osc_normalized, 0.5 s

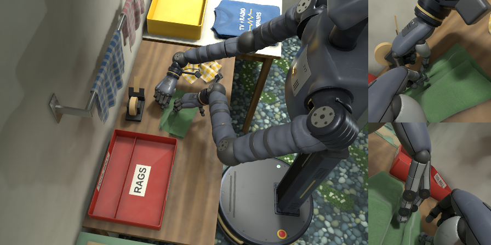R 567 -147 802, 16 43 -89, 30 83 46, 9, tips 15 30 124, 15 64 125, 6 44 74, -10 40 66, -22 39 60. L 451 -135 818, 0 1 -100, -97 26 1, 96, tips 15 12 123, 21 -106 124, 4 -106 125, -12 -107 121, -29 -105 102. Base. Camera 427 765 2099, 3 -54 -84, -99 -10 3

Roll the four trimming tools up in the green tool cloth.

[0.000, 0.000, 0.000, 0.000, 0.000, 0.000, 0.57, 0.000, 0.000, 0.000, 0.000, 0.000, 0.000, 0.000, 0.000, 0.000, 0.000, 0.000, 0.000, 0.000, 0.000, 0.000, 0.008, -0.002, -0.026, 0.046, 0.214, 0.000, -1.00, 0.000, 0.000, 0.000, 0.000, 0.000, 0.000, 0.000, 0.000, 0.000, 0.000, 0.000, 0.000, 0.000, 0.000, 0.000, 0.000, 0.000, 0.000]
